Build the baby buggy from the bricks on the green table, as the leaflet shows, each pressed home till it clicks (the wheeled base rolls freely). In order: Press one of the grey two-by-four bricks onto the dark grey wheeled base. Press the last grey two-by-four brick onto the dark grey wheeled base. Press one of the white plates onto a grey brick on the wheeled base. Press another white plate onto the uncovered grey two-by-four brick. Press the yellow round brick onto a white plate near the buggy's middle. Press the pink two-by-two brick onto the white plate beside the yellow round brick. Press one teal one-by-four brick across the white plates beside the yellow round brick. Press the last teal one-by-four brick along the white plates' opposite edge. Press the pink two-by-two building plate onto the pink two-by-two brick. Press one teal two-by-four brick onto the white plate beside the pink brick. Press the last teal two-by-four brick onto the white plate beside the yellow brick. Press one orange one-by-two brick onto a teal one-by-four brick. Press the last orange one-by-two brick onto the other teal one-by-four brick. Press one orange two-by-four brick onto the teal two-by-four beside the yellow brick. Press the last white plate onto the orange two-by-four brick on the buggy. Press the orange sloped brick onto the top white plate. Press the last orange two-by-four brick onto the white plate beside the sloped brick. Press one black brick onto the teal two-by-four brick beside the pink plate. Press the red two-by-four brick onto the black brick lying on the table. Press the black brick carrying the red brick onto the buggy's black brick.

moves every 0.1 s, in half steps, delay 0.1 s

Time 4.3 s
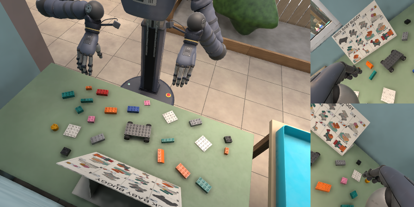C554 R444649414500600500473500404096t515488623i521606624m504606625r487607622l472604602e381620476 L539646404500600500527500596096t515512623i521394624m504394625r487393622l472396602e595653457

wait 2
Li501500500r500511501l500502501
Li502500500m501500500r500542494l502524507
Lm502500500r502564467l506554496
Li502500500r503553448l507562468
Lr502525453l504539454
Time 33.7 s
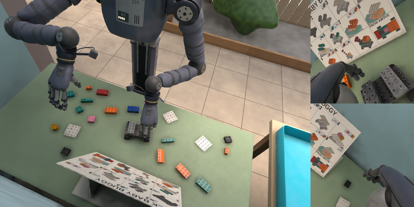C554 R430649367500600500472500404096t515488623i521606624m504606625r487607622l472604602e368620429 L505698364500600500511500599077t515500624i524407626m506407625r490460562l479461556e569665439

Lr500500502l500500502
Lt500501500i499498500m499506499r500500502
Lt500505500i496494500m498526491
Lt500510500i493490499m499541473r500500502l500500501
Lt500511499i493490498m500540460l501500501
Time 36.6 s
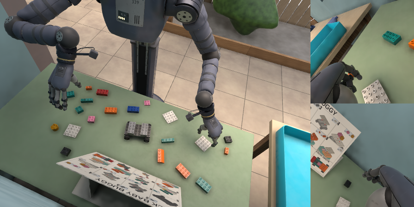C554 R430650367500600500472500404096t515488623i521606624m504606625r487607622l472604602e368620429 L580702354499600500435499576048t515497624i515410624m506456575r490460566l479461559e587655451

hold
L500516500
L500534500
L500542500
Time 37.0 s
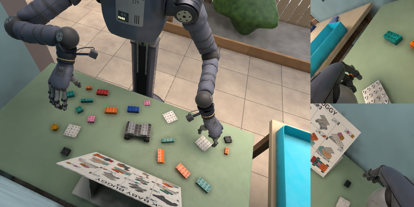C554 R430650367500600500472500404096t515488623i521606624m504606625r487607622l472604602e368620429 L580702353500600500434500576048t515497624i515410624m506456575r490460566l479461559e586655451

L498540498
L498532498
L500524500
L500518500
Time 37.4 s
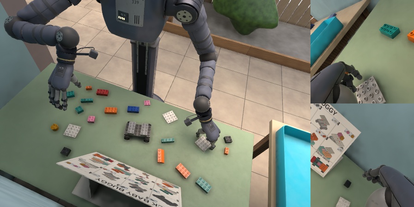C554 R430650367500600500472500404096t515488623i521606624m504606625r487607622l472604602e368620429 L580711353500600500434500576048t515497624i515410624m506456575r490460566l479461559e584657451

L500514502
hold
L500506502
hold
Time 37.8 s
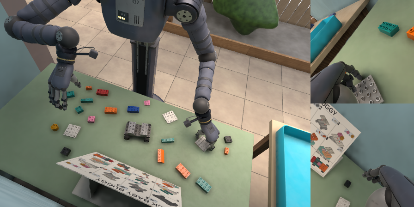C554 R430649367500600500472500404096t515488623i521606624m504606625r487607622l472604602e368620429 L580714353500600500435500576048t515497624i515410624m506456575r490460566l479461559e583658451

Lt500499500
Lt500498498i500503496
L500508502t500494493i500505493
L500510502t500494493i500505492
L500510500t500495493i500504492
L500506500t500494491i500504492
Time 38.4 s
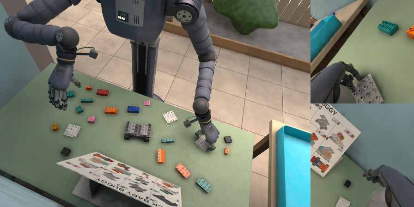C554 R430650367500600500472500404096t515488623i521606624m504606625r487607622l472604602e368620429 L580715353500600500435500576041t515492618i515416618m506456575r490460566l479461559e583658451

L500504500t500495494i500503496
L500504500t500494500i500504502m500500499r500500499
Lt500497504m500500497r500499498l500499498
Lt501494499i501506499r500500497
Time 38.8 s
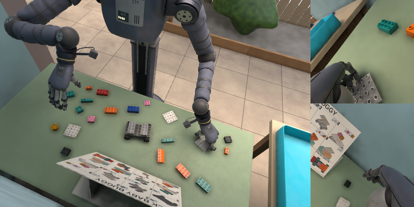C554 R430650367500600500472500404096t515488623i521606624m504606625r487607622l472604602e368620429 L580716353500600500435500576035t515488611i515418611m506456575r490460566l479461559e582658451

Lt501494497i501506497m500500497r500500497l500500498
Lt501493496i501507496m500500497r500500497l500500498
Li501508498m500500497l500500498
Lt500491498i501509498m500500497r500499498l500499498
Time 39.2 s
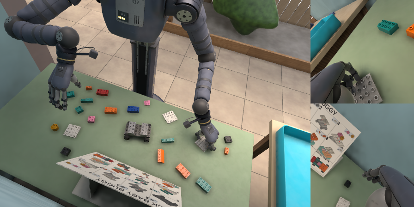C554 R430650367500600500472500404096t515488623i521606624m504606625r487607622l472604602e368620429 L580715353500600500435500576035t515488612i515419612m506456571r490460563l479460557e582658451

hold
Lt500490499i501511498m500500497r500499498l500499498
L500498502
L500474502t501488498i502512497m500499498r500499498l500499498e514492500
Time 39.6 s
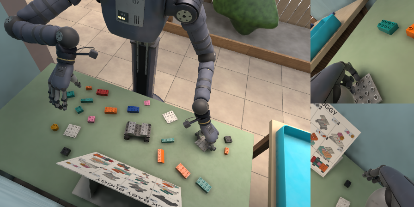C554 R430650367500600500472500404096t515488623i521606624m504606625r487607622l472604602e368620429 L580716353500600500435500576035t515488611i515418612m506456567r490459560l478459555e582658451

L494446501500502500500e522486501
L462436504500514500500t501486498i502513497m500499498r500499498l501500498
L427444510500526500500
L403460515500532500500i502514496m500500498r499499498l500500499
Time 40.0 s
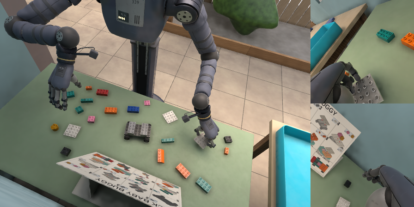C554 R430649367500600500472500404096t515488623i521606624m504606625r487607622l472604602e368620429 L575705354500600500440500580036t515488612i515419612m506455565r490458558l478459552e585656451

L393474515500532500500
L389484516500532500500e488510488
L387486516502532500500
L389486516500534502500
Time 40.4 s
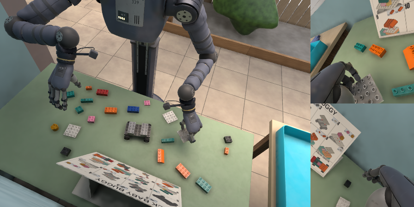C554 R430650367500600500472500404096t515488623i521606624m504606625r487607622l472604602e368620429 L552700357501600500460501592036t515488612i515419612m506455563r490457557l478459551e584657451

L389486516500534502500
L387486516500534500500
L387486516500532500500e467520469
L389488516500532502500
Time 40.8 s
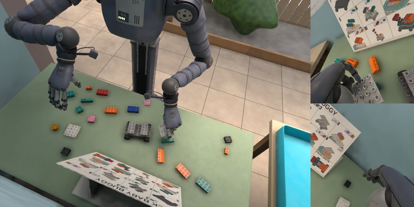C554 R430649367500600500472500404096t515488623i521606624m504606625r487607622l472604602e368620429 L528697361501600500484500599036t515488612i515419612m506455563r489457557l478459551e578661446

L393492515500532502500t500485497i501514497r500500499l501499499
L413504512500528502500
L436516508500520502500
L466514505502512500500
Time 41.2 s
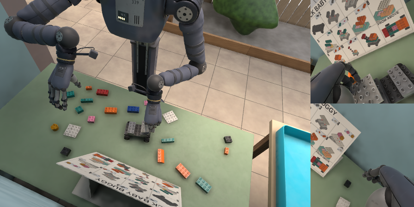C554 R430650367500600500472500404096t515488623i521606624m504606625r487607622l472604602e368620429 L509696363500600500504500600036t515488612i515419612m506455563r490457556l478458551e570665440

L490506502500504500500
hold
hold
hold
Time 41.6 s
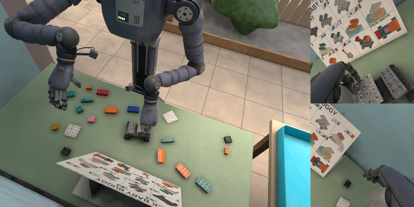C554 R430650367500600500472500404096t515488623i521606624m504606625r487607622l472604602e368620429 L505698364500600500509500600036t515488612i515419612m506455563r490457556l478458551e568666439

hold
L502510500504502512500
L504518497505502519500
L504516497504500514500
L502508500501500506500
